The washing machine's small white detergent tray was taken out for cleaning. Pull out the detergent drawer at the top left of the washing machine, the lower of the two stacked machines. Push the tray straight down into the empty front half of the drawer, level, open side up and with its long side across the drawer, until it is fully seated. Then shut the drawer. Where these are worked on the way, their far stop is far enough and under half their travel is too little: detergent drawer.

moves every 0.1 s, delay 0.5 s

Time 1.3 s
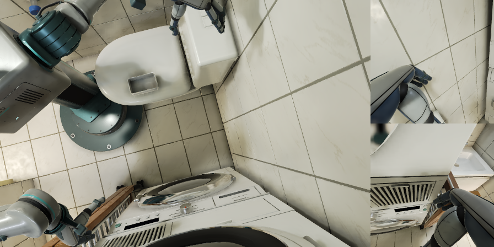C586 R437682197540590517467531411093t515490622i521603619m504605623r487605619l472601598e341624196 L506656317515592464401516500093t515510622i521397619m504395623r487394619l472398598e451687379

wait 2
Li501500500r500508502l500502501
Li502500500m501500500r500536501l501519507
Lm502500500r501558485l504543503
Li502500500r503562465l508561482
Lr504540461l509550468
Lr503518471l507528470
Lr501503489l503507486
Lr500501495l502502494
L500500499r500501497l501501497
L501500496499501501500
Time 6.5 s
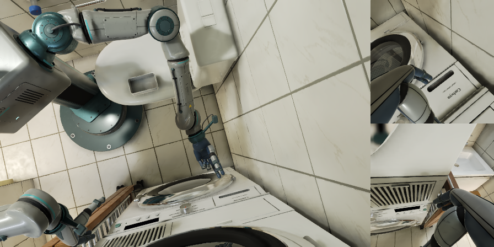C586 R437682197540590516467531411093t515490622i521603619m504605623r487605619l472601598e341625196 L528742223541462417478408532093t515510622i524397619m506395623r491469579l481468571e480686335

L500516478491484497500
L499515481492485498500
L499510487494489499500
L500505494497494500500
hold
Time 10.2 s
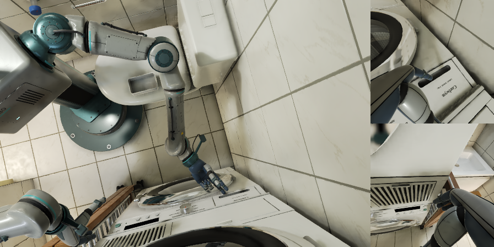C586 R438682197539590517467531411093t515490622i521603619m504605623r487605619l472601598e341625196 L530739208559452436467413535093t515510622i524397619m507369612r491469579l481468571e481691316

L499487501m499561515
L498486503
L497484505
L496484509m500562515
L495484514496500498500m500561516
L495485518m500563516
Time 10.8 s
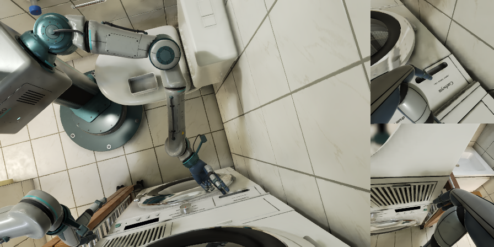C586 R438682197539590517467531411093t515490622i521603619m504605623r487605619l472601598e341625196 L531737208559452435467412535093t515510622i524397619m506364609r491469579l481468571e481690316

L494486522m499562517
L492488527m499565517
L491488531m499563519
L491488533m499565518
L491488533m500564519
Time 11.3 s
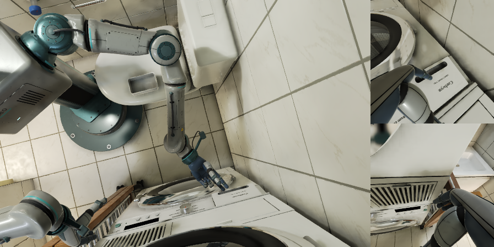C586 R438682197539590517467531411093t515490622i521603619m504605623r487605619l472601598e341625196 L529736213559452436467412535093t515510622i524397619m507361606r491469579l481468571e481689322

L491489533m500566518
L491490533m500564520
L491490533497500497500m500566519
L491490532m500564519
L492490531m501566519
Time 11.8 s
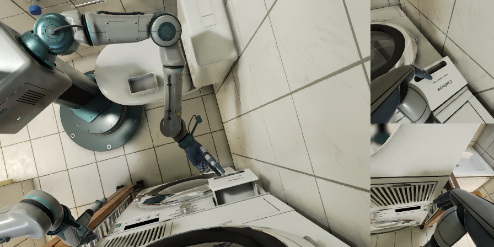C586 R438682197539590517467531411093t515490622i521603619m504605623r487605619l472601598e341625196 L525736228560452436467412535093t515510622i524397619m506359605r491469579l481468571e480686337

L492490527m501564520
L493490523m501566519
L495491517m501565520
L497491512m501567519
L498491507m501565520
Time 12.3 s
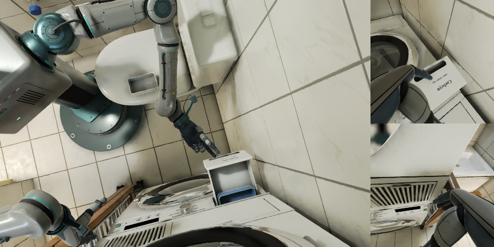C586 R438682197539590517467531411093t515490622i521603619m504605623r487605619l472601598e341625196 L521736248560452436467412535093t515510622i524397619m505359604r491469579l481468571e475682352

L498492504m501567519
L498501503m502565520
L498512503m502567519
L498522502
L498527502m502559513e505516485
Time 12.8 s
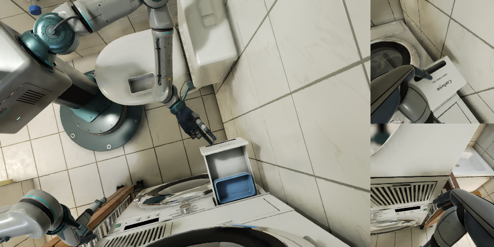C586 R438682197539590517467531411093t515490622i521603619m504605623r487605619l472601598e341625196 L518735256559452436467412536093t515510622i524397619m505358603r491469579l481468571e472680359

L494525505m502551507e503514489
L489522510m502543502
L484522512m500493500
L486515509m499474500
L492508505m499471500
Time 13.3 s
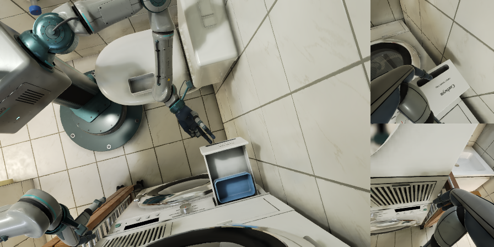C586 R438682197539590517467531411093t515490622i521603619m504605623r487605619l472601598e341624196 L517743257559450436466413537093t515510622i524397619m506382618r491469579l481468571e474685354

hold
hold
hold
L494504503504501499500t500494500i500505502m500505500
L487507507508503497500t500488500i500510503m500511500
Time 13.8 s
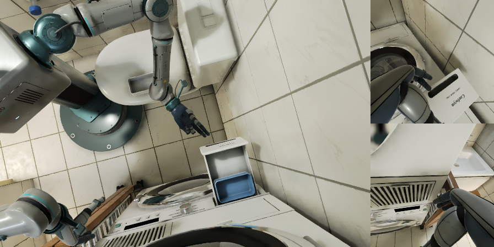C586 R437682197540590517467531411093t515490622i521603619m504605623r487605619l472601598e341625196 L512752261558449437465414538093t515510622i524397619m507407624r491469579l481468571e474688352

L478512512515506495500t500488500m500511500
L469517516521509494500t500496500i499500500m500501500r500500499l501499499
L462521520526511493500t501483500i499507501m500508500r500501497l501500498
L458523522528512492500t500494501i500504501m500503500r500500499l501500499
L457523521529512491500t501482499i500511502m499511499r500501496l501500498
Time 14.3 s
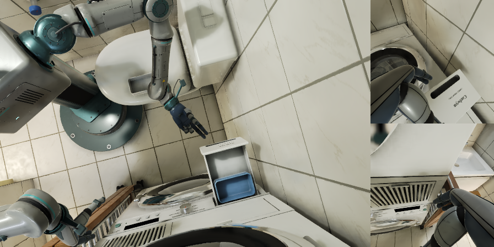C586 R437682197540590517467531411093t515490622i521603619m504605623r487605619l472601598e341625196 L509754262556451433464413533089t515505622i524401621m507400623r491469579l481468571e474687353

L457523521529512491500t499507500i500499500m500498500r500500501l500499501
L456523521530512491500
L457523520530512491500m500495500
L459522520529512492500t500505499l501500501
L462521520529512492500
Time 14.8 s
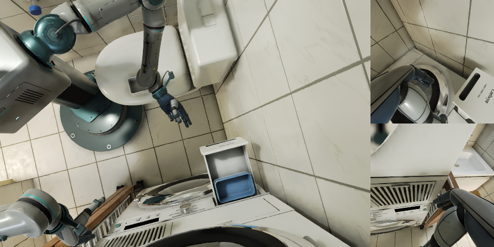C586 R437682197540590517467531411093t515490622i521603619m504605623r487605619l472601598e341625196 L490764271538479410457410502066t516490623i524409623m507410623r491469577l482468569e469683362

L468520522529513491500
L475518524529514491500
L483514525528515492500
L488513526528515492500
L490513527528515492500
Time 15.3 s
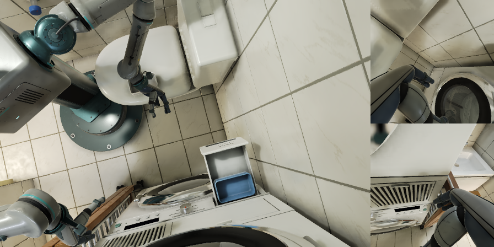C586 R437682197540590517467531411093t515490622i521603619m504605623r487605619l472601598e341625196 L467778282518528405440427468074t515497622i523408622m506408623r491469578l482467570e468683364

L489513527528515492500e501507496
L488514526528515492500
L488514526528515492500
L489513524526514493500
L490512521524512494500
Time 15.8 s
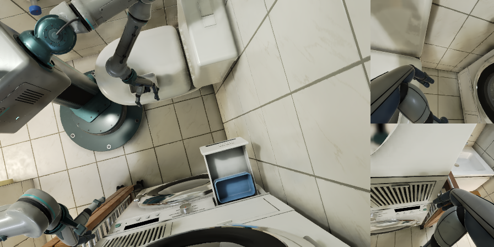C586 R437682197540590516467531411093t515490622i521603619m504605623r487605619l472601598e341625196 L455789297503571430420460455074t515497622i523408622m506408623r491469579l482468570e468683364

L493510515517509495500
L495506509511506497500
L498503505
L500501501502501499500
L500500500
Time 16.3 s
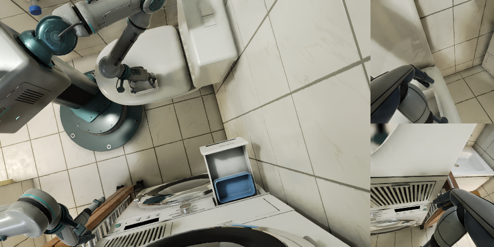C586 R437682197540590516467531411093t515490622i521603619m504605623r487605619l472601598e341625196 L448797313502597477405494469075t515497622i523408622m506408623r491469579l482468570e471691356

hold
hold
L500503500
L499506499
L498511499
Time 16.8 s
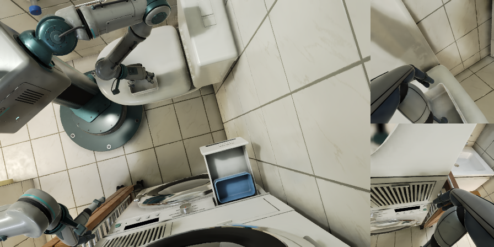C586 R437682197540590516467531411093t515490622i521603619m504605623r487605619l472601598e341625196 L447799316504599487403500474075t515497622i523408622m506408623r491469579l482468570e472694352

L498515499
L498518499
L499518500499501501500e497512493
L499518500e497511495
L500518500500500500500e497512492
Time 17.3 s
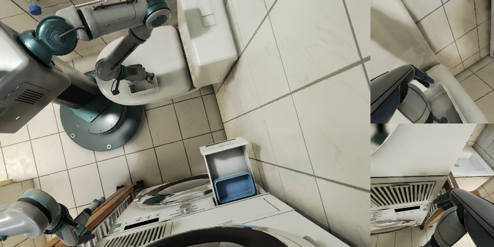C586 R437682197540590516467531411093t515490622i521603619m504605623r487605619l472601598e341625196 L447802316504599487403500474075t515497622i523408622m506408623r491469579l482468570e473697350

L500517500e497512491
L500516500
L501512500
L500507500
hold
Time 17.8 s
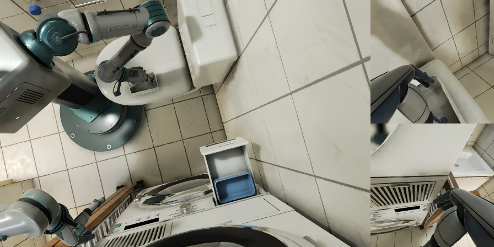C586 R437681197540590516467531411093t515490622i521603619m504605623r487605619l472601598e341625196 L446811316503599486403500475075t515497622i523408622m506408623r491469579l482468570e472704345

L500501500
hold
hold
Lt500506500i500494499m500494500
Lt500513500i500489497m500487500
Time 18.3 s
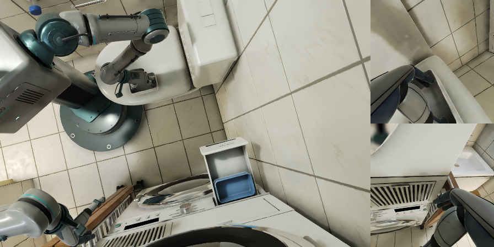C586 R437682197540590516467531411093t515490622i521603619m504605623r487605619l472601598e341625196 L446817316503599486403500475075t515497622i523408622m506408623r491469579l482468570e471707342

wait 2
Lt501506499m500495499
Lt501506499m500495499
Lt501507499m500494499
Lt501507498m500493498
L500499500t501507498m500493498
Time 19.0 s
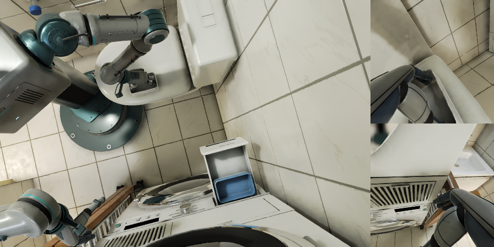C586 R437682197540590516467531411093t515490622i521603619m504605623r487605619l472601598e341625196 L446817316503599486403500475093t515506623i523397619m506399624r491469579l482468570e471707342

L500496500t501507498m500493498
L500491500t501509498m500492498
L500484500t501509497m500491498
L500478500t501509497m500491497
L502471496m500490497
L505468492t501510497
L511464484501499500500t501511496m499489497e502476518
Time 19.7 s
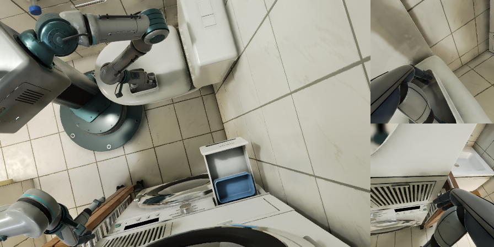C586 R437682197540590516467531411093t515490622i521603619m504605623r487605619l472601598e341625196 L446816316503599486403500475093t515507623i523397619m506398624r491469579l482468570e471706342

L517461475m499488497e501475517
L521459467502499499500t501512496e501479512
L524458463502498499500t501513495m500487496e503481505
L526458461502498500500t501514495e504483501
L526457460502498500500t501515495
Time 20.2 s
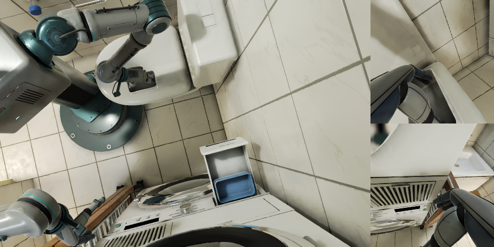C586 R437682197540590516467531411093t515490622i521603619m504605623r487605619l472601598e341625196 L448801314503599487403500475093t515507623i523397619m507398624r491469579l482468570e473695350

L525457461503498500500t502516495m499486496
L525457461t502516494m499486495
L526458461502499499500t503514494m499485495
L528458463502498499500
L532459468m499485495
